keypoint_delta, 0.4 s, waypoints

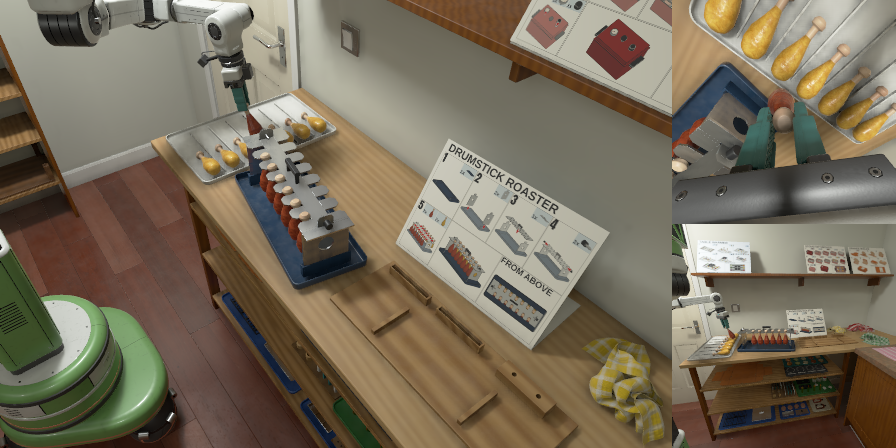R -265 814 1369, 13 99 -6, 7 5 100, 23. Base. Camera 1905, 0 68 73, 100 0 0

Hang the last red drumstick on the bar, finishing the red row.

R495509334490504519455500503 B500500500
